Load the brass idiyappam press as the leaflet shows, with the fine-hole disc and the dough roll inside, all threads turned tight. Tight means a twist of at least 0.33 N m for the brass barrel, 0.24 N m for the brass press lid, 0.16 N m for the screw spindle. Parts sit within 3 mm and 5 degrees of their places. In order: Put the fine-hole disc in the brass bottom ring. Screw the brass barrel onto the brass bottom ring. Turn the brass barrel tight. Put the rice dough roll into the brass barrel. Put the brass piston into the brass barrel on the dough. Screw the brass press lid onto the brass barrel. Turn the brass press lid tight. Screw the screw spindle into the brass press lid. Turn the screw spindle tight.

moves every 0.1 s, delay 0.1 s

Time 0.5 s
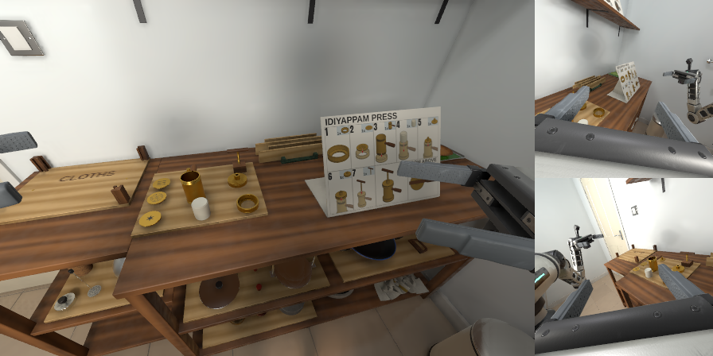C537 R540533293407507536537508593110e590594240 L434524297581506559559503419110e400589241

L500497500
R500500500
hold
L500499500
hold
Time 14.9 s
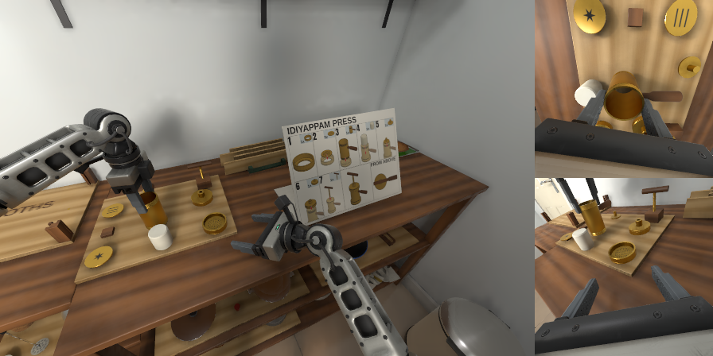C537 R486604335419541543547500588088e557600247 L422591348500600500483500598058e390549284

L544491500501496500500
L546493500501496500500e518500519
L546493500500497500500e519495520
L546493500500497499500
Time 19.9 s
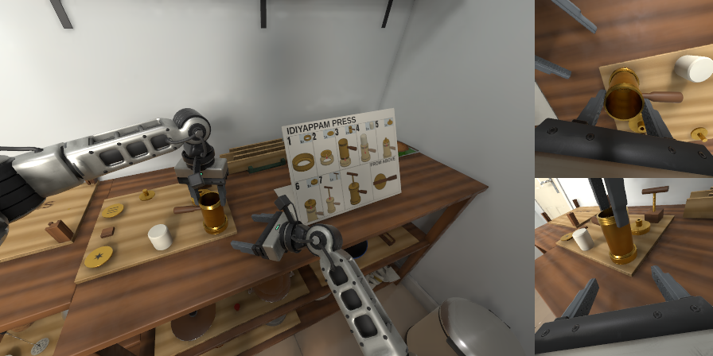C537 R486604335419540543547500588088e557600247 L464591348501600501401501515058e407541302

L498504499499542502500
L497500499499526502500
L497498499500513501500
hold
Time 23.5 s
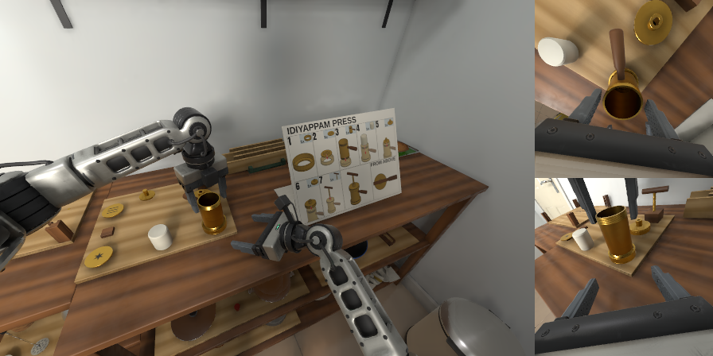C537 R486604335419540543547500588088e557600247 L464591347500600500567500575072e409547302

L500500500500446500500
L500500500500446500500
L500500500500447500500
L500500500500459500500
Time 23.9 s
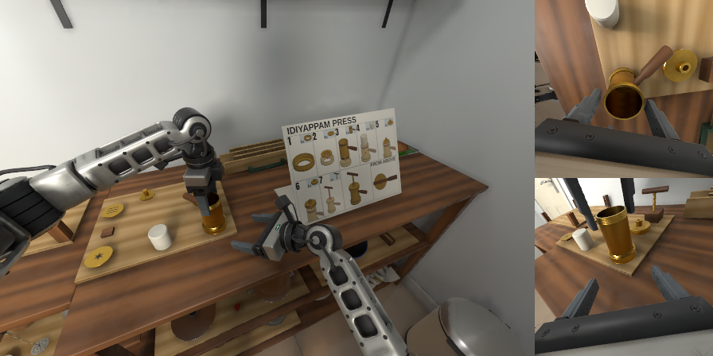C537 R486604335419540543547500588088e557600247 L464591347500600500490500600072e410550301

L500500500500480500500
hold
hold
L500501500500501500460
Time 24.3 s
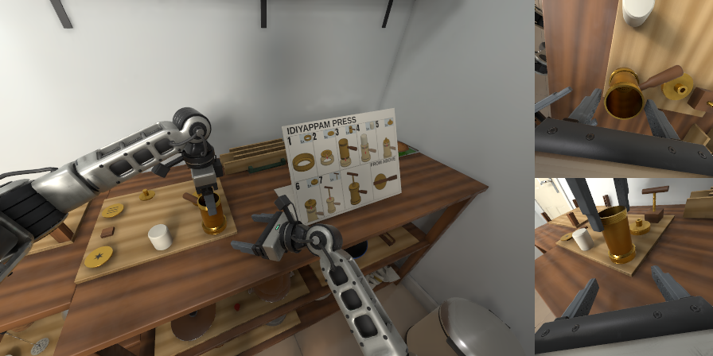C537 R486604335419540543547500588088e557600247 L464591347500600500463500593072e410551301

L500501500500500500460
L500500500500500500460
L500500500500500500490
L500501500500501500490
L500504500500505500490
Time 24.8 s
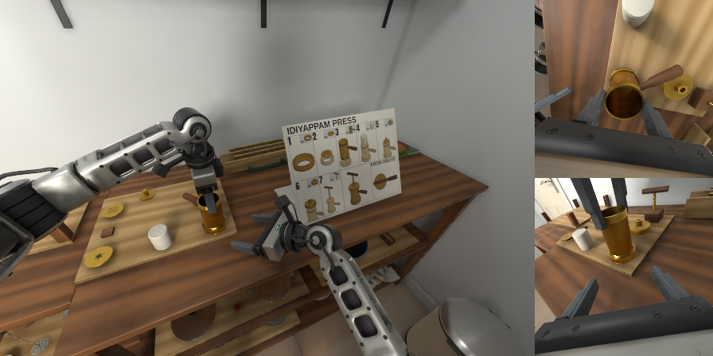C537 R486604335419540543547500588088e557600247 L464591347500600500463500593059e410551301

L500507500500512500500
L500507500500529500500
L500508500500545500500
L500508500500551500500
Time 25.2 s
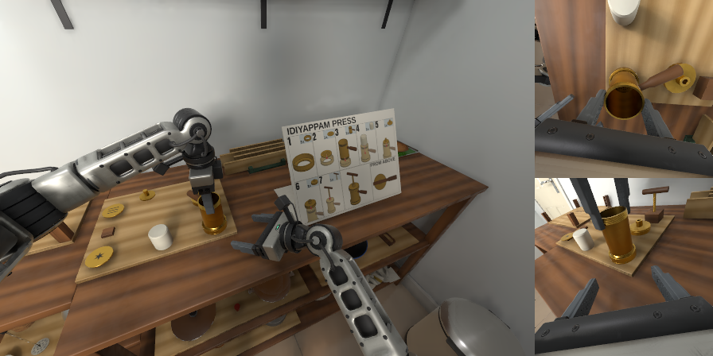C537 R486604335419540543547500588088e557600247 L464591347500600500486500599059e410550302

L500507500500552500500
L500506500500552500500
L500506500500552500500
L500506500500553500500
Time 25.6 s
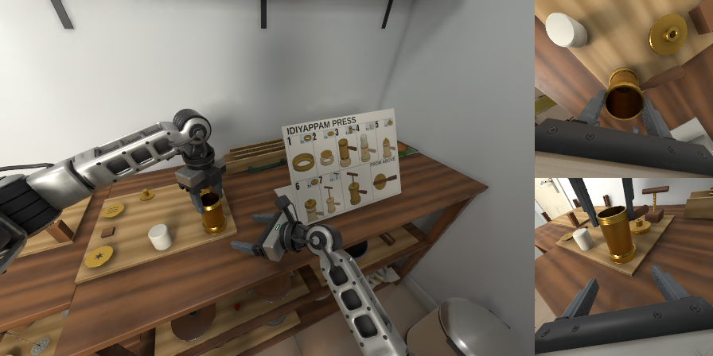C537 R486604335419540543547500588088e557601247 L464592347500600500560500580059e409548302

L500506500500553500500
L500506501500552500500
L500506500500552500500
L500506500500553500500
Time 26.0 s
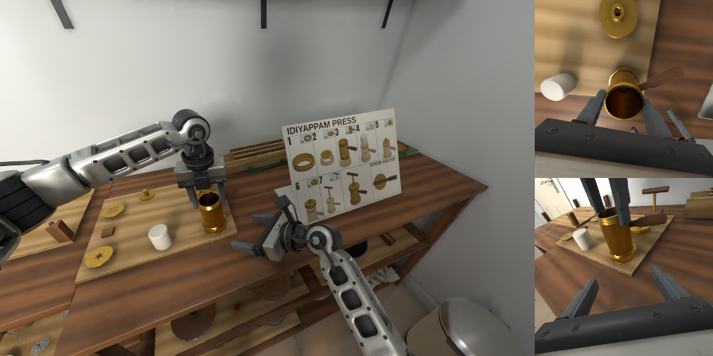C537 R486604335419540543547500588088e557600247 L464592347500600501599500512059e408546302

L501506500500553500500
L501506500500553501500
L501506500500553501500
L500506500500552500500
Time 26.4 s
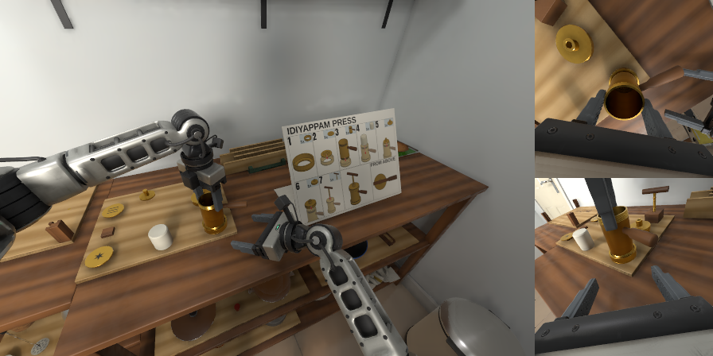C537 R486604335419540543547500588088e557600247 L464592347500600501577500437059e408545302

L500506499499552500500
L500506499500553501500
L500506499500553501500
L500506499500553501500
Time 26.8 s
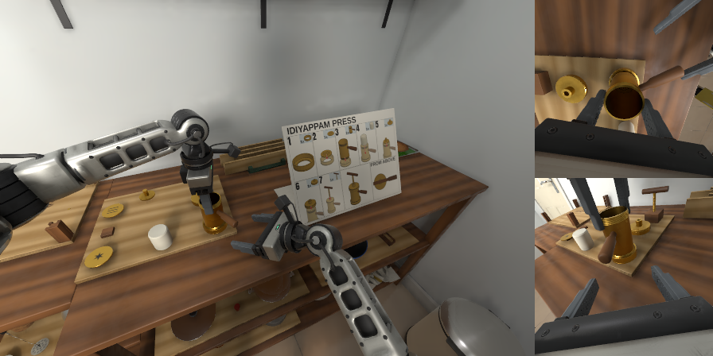C537 R486604335419540543547500588088e557600247 L464592348501600501509501400059e407543302

L500506499500553501500
L500506499499553501500
L499506498499552501500
L499506498499552500500
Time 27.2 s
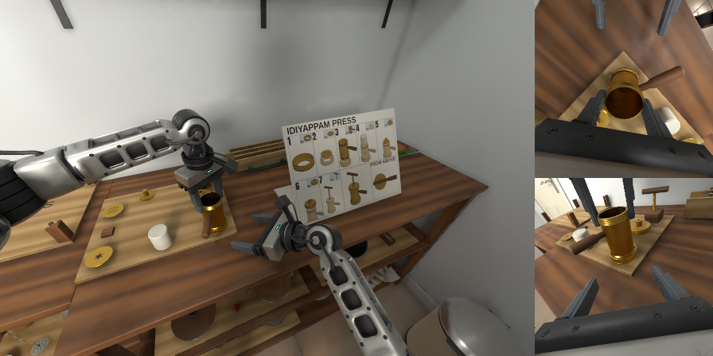C537 R486604335419540543547500588088e557600247 L464592348501600501434501425059e407542302

L499506498499553501500
L499506499499553501500
L498506499499552501500
L498506499499552501500
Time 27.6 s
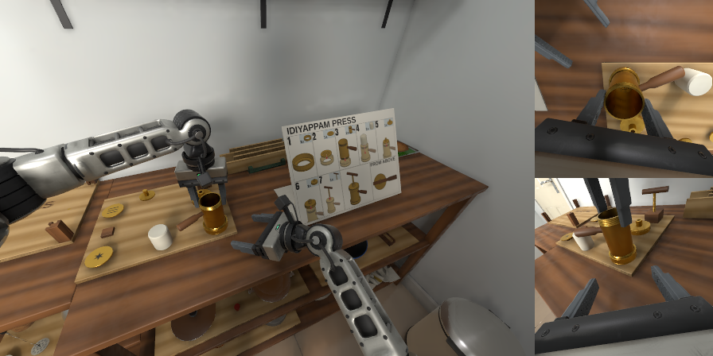C537 R486604335419540543547500588088e557600247 L464592348501600501400501496059e407541302

L498505499500550501500
L498502500500535501500
L497499500499518501500
L498498500500508501500
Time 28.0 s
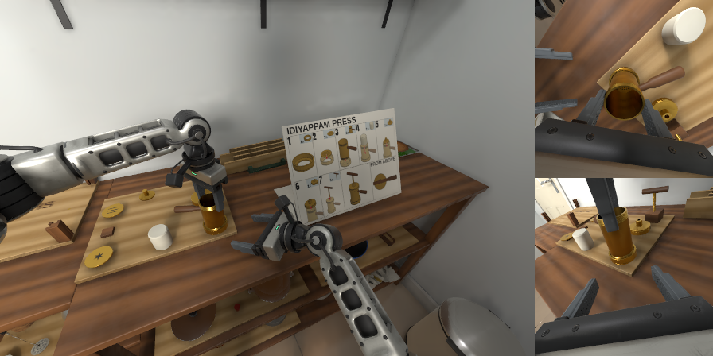C537 R486604335419540543547500588088e557600247 L464592347501600500420501560059e407540302

hold
hold
L500500500500500500500
hold
hold
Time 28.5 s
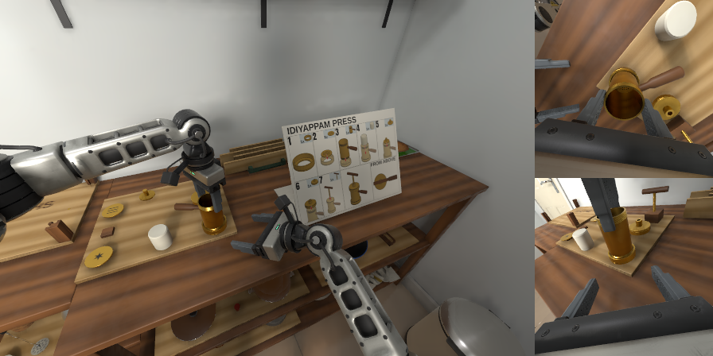C537 R486604335419540543547500588088e557600247 L464592347500600500424500565059e407540302

hold
L500500500500500500513
hold
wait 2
L500500500500498500500
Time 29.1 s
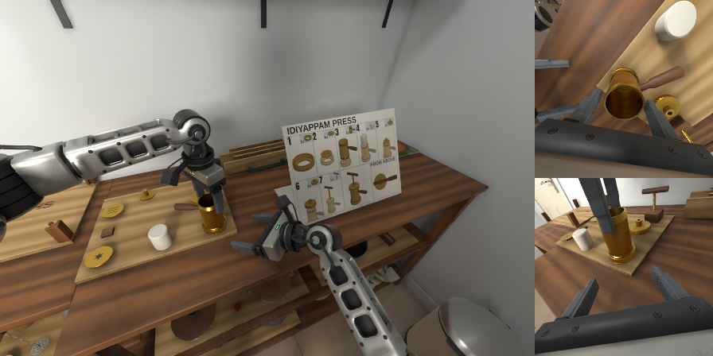C537 R486604335419540543547500588088e557600247 L464592347500600500424500565072e407540302

L500499500500481500500
L500498500500460500500
L500499500500449500500
L500500500500447500500
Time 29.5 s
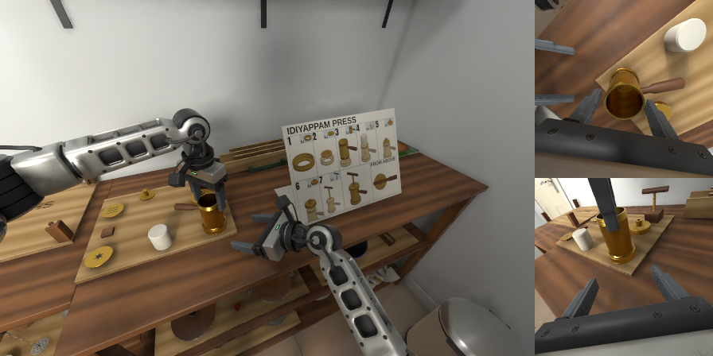C537 R486604335419540543547500588088e557600247 L464591347500600500408500539072e407540302

L500500499500446500500
L500500499500446500500
L500499500501446500500
L500499500501446500500
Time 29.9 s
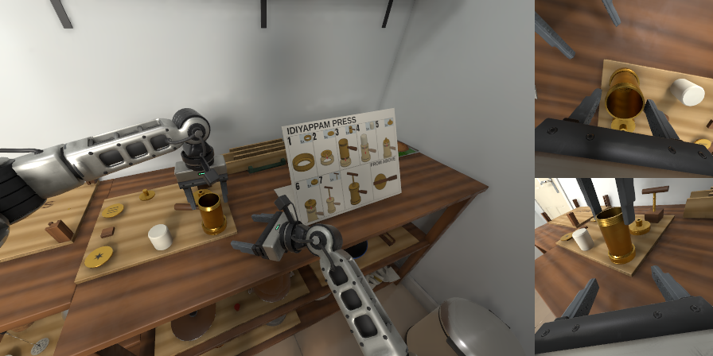C537 R486604335419540543547500588088e557600247 L464591347500600500409500459072e407542302

L500500500500447500500
L500501500500447500500
L500500500500446500500
L501500500500446500500
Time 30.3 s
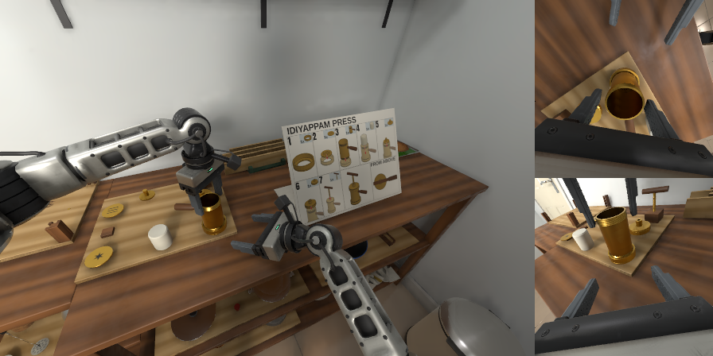C537 R486604335419540543547500588088e557600247 L464591347499600501468500405072e408543302

L500500500500446500500
L500500500501446500500
L500500500501446500500
L500500500500447500500
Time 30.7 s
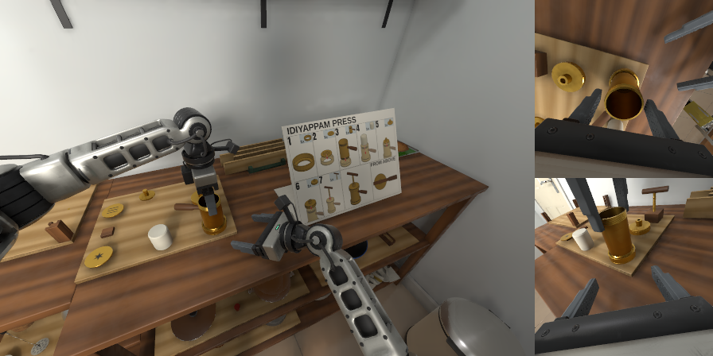C537 R486604335419540543547500588088e557600247 L464591347499600500549501413072e408545302

L500500500500447500500
L500501500500446500500
L500500500501446500500
L500500500501446500500
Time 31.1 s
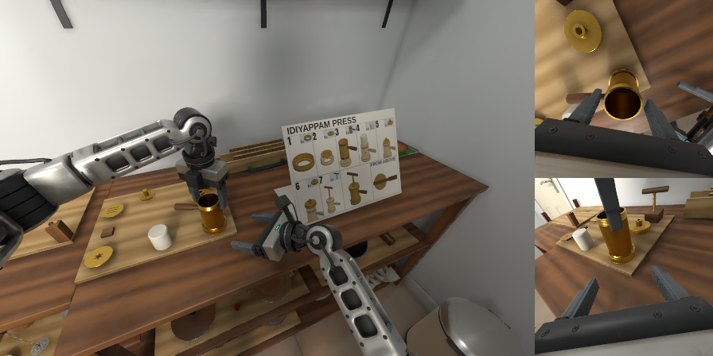C537 R486604335419540543547500588088e557600247 L464591347499600499597500477072e409547302

L500500500500446500500
L500500500500446500500
L500500500500447500500e500501500
L500500500500447500500
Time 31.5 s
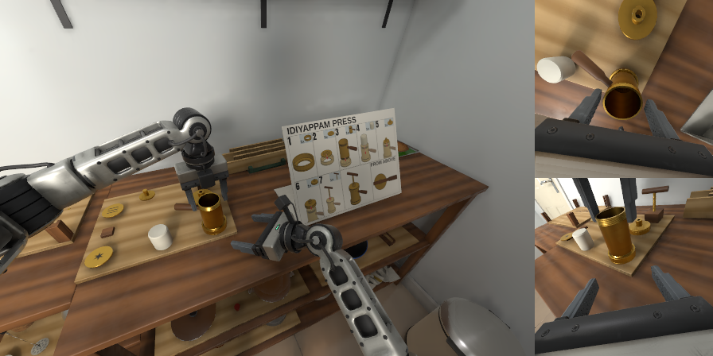C537 R486604335419540543547500588088e557600247 L464591347500600500583500556072e409549302

L500500500500446500500
L500500500500446500500
L500500500500446500500
L500500500500448500500
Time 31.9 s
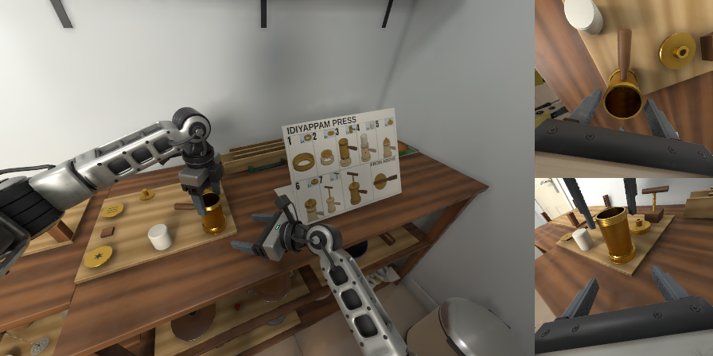C537 R486604335419540543547500588088e557600247 L464591347500600499515500599072e410550301

L500500500501465500500
L500501500500486500500
L500500500
hold
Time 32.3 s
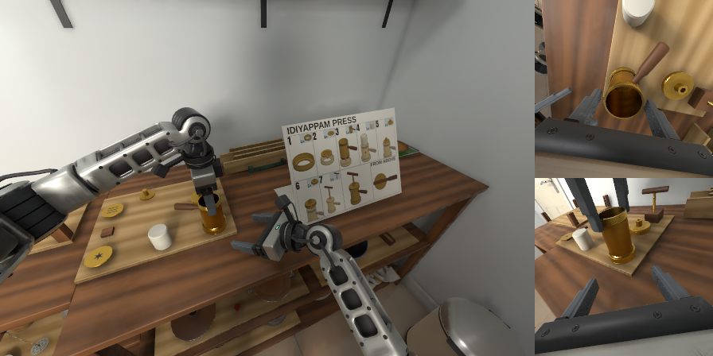C537 R486604335419540543547500588088e557600247 L464591347500600500463500593072e410551301

L500500500500501500460
L500500500500501500460
L500500500500500500460
L500500500500500500490
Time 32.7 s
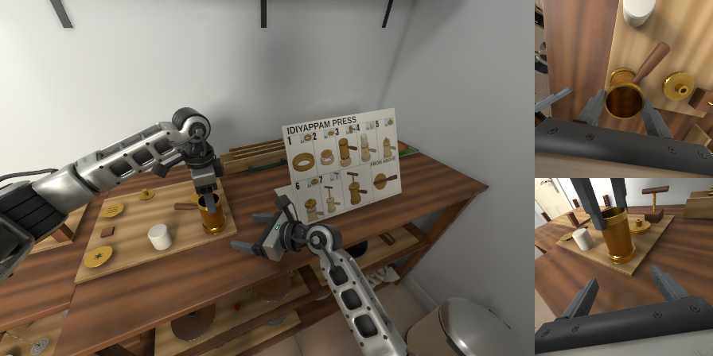C537 R486604335419540543547500588088e557600247 L464591347500600500463501593059e410551301

L500500500500500500490
L500503500500504500490
L500506500500510500500
L500507500500525500500
L500507500500542500500
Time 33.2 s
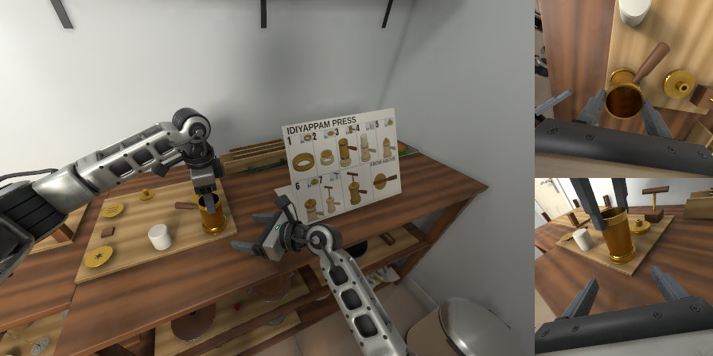C537 R486604335419540543547500588088e557600247 L464591347500600500470500595059e410551301

L500507500500551501500
L500507500500552501500
L500507500500552500500
L500507501499552500500
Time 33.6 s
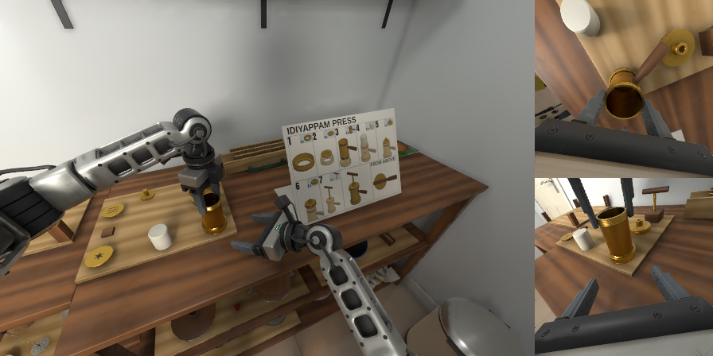C537 R486604335419540543547500588088e557600247 L464591347500600500539500592059e409549302

L500507501499553501500
L500507500500553501500
L501507500500553500500
L501507499499553500500
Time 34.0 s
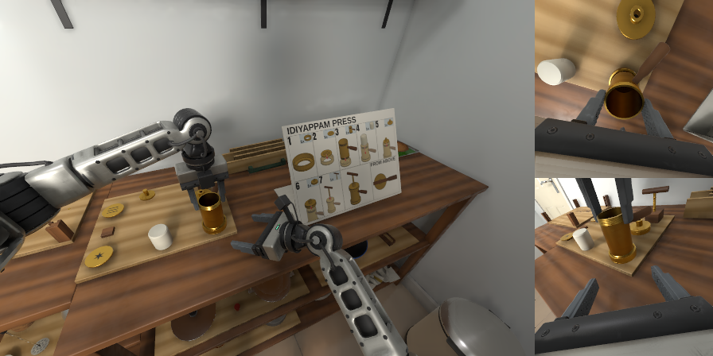C537 R486604335419540543547500588088e557600247 L464591347499600501593501536059e409547302

L501507499499552501500
L501507499499552501500
L501507499499553501500
L501507499499553500500
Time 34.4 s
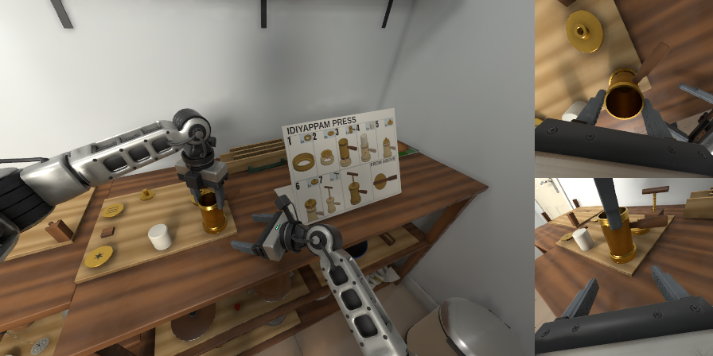C537 R486604335419540543547500588088e557600247 L464591347499600501591501458059e408545302

L501507498499553500500
L501507498499553501500
L501507498499553501500
L500507498499553501500
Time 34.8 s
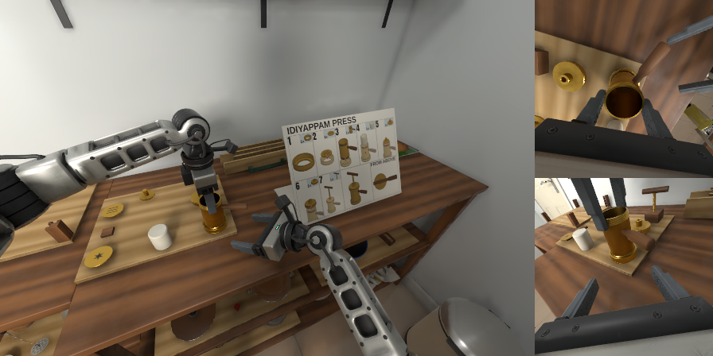C537 R486604335419540543547500588088e557600247 L464591348500600502532502405059e408544302

L500507498499553501500
L500507498499553501500
L499507498499552501500
L499507497498552501500
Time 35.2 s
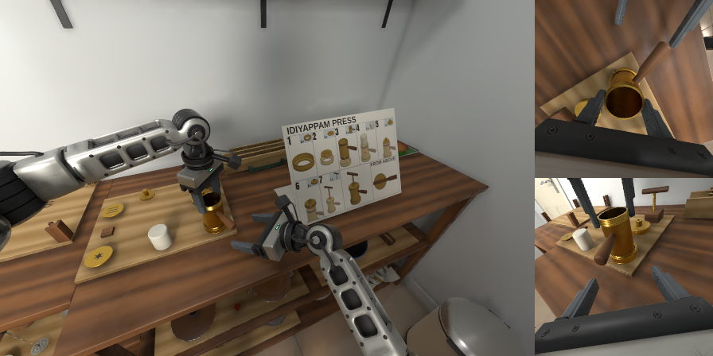C537 R486604335419540543547500588088e557600247 L464592348500600502454502411059e407542302

L499507497498553501500
L498506498499553501500
L498506500499552501500
L497506500499552501500
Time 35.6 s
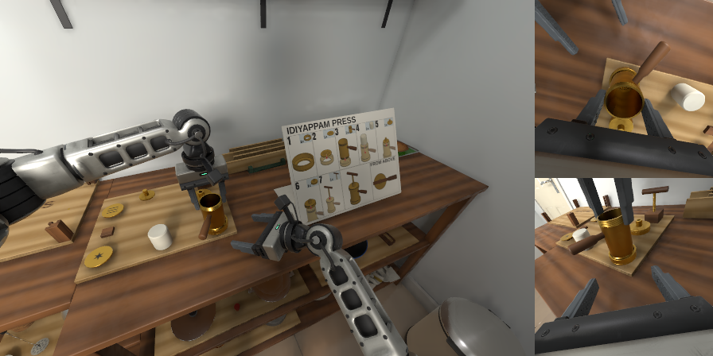C537 R486604335419540543547500588088e557600247 L464592347501600501404501471059e407541302

L497506500499552501500
L497506500500551501500
L498503500500539501500
L498500500500522501500
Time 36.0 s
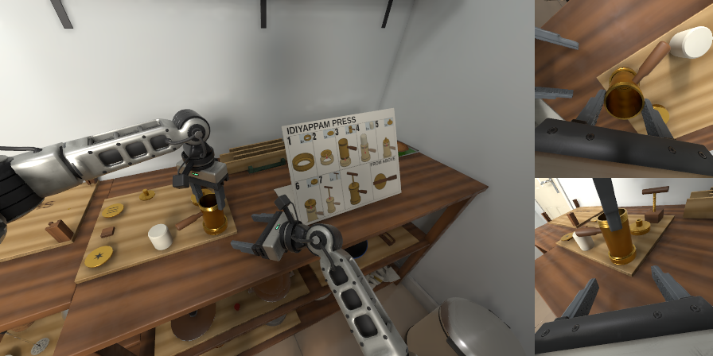C537 R486604335419540543547500588088e557600247 L464592347501600501412501548059e407540302

L498499500500509501500
L498498501500503501500
L499498501
hold
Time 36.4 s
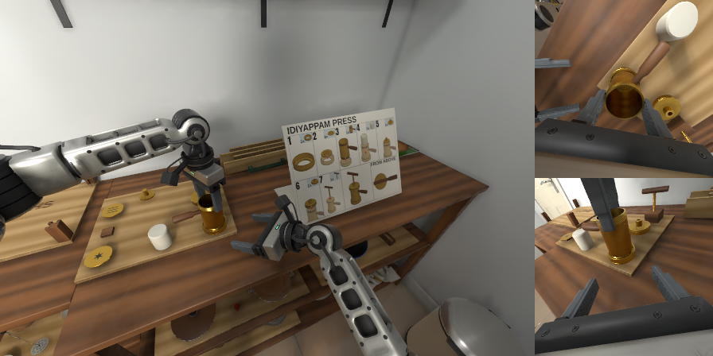C537 R486604335419540543547500588088e557600247 L464592347501600500424501565059e407540302

hold
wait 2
L501497500
hold
hold
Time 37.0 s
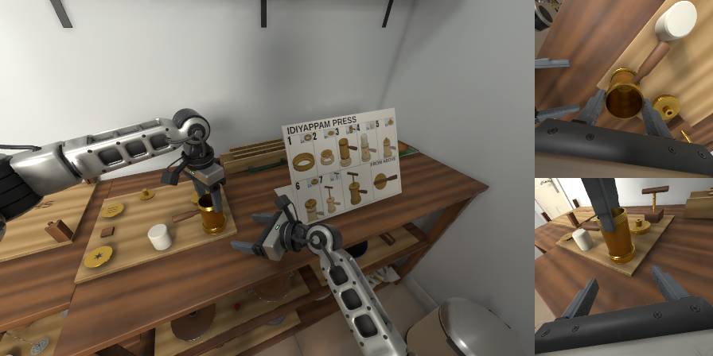C537 R486604335419541543547500588088e557600247 L464592347501600500424500565059e407540302

hold
L500497500500500500513
hold
hold
hold
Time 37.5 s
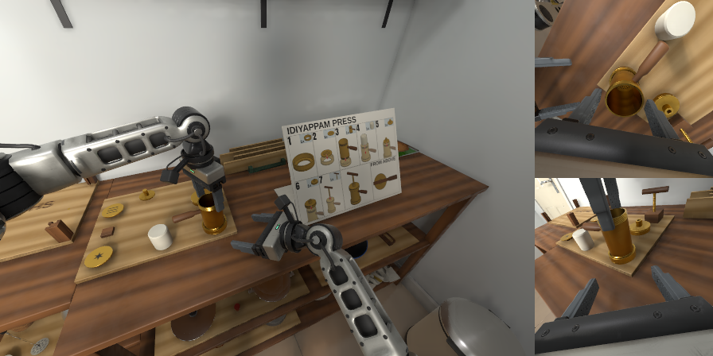C537 R486604335419540543547500588088e557600247 L464591347501600501424500565072e407540302

R496501502 L500502499500492500500
R488503506 L500501499500473500500
R479505511500501500500 L499501500500457500500
R473507514 L500501500500451500500
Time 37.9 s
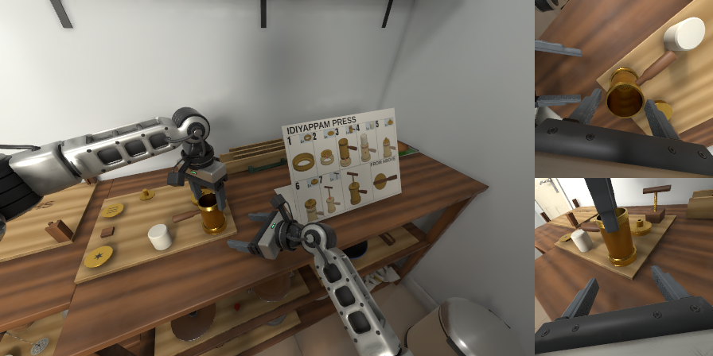C537 R483605337419540543547500588088e556600248 L464591347501600501409500541072e407540302

R469508515e486491519 L500501500500450500500
R469507515e488489521 L500501500500450500500
R473507514 L500501500500450500500
R479505511 L500500500500451500500
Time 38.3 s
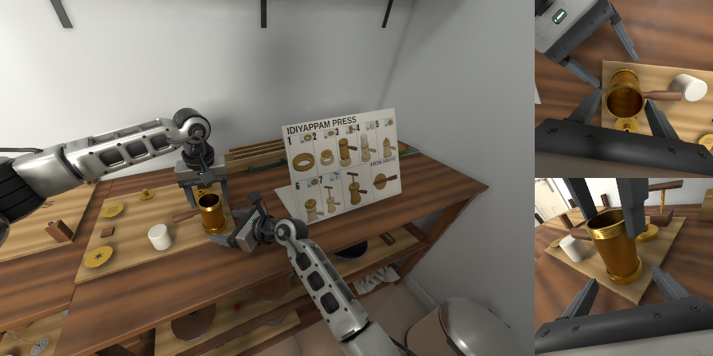C537 R469609344420541543548500588088e549596256 L464591347500600501406500467072e407541302

R485504508e494492512 L500500500500451500500e500499500
R488504507e498493512 L500500499500450500500
R491503505e498494509 L500500500501450500500
L500500500501451500500
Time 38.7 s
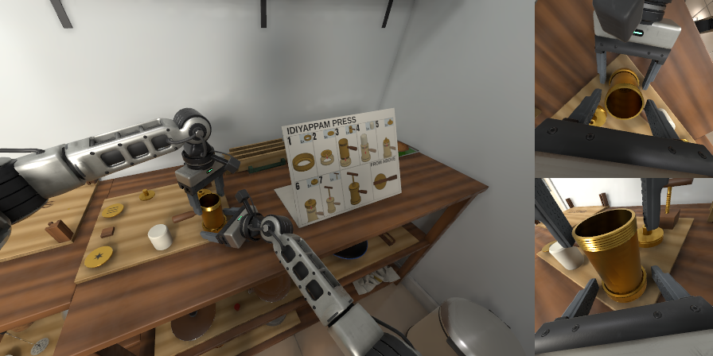C537 R462611348420541543548500588088e545592262 L464591347499600500455500411072e408542302

R499500500 L500500499500451500500
L500501499500450500500
L500500500500450500500
L500500500501451500500
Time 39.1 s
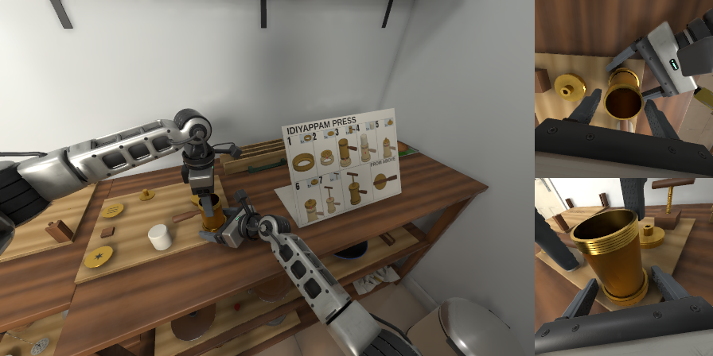C537 R462611348420540544548500588088e545592263 L464592347499600500530500404072e408543302

L500500500501451500500
L500500500500450500500
L500500500500458500500
L500500500500478500500
